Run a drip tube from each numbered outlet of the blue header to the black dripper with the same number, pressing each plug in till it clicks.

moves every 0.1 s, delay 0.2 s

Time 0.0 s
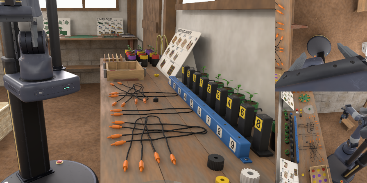C517 R400533465500600499425500434110e382446542

hold
B501498503
B503494510
B505488519
B508482529
R499500499 B511476539
B514470548
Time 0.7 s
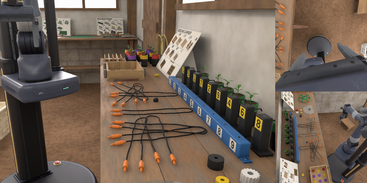C517 R402533463500600499428500431110e381446540

B516466555
B518462561
B520459567
B522455574
B523454576
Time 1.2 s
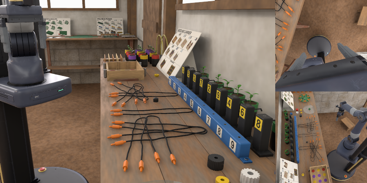C517 R414533453500600499443500418110e378446525

B524452580
B524452580
B525451580
B524452578
B523454576
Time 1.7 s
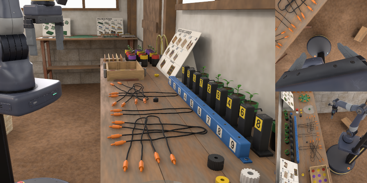C517 R435533443501600500470500405110e379446502

B522456573
B520459567
B518462562
B516466554
B514471547
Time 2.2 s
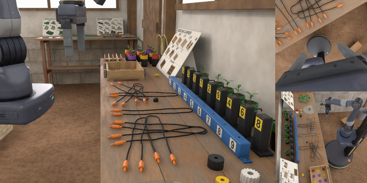C517 R456533439501600500497500400110e386446480

B511477537
B508482529
B505488519
B502494510
hold
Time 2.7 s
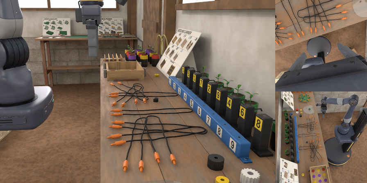C517 R468533439501600500512500401110e393446469

hold
hold
hold
R500501500
R500506500e500507500
R500514500e500515500
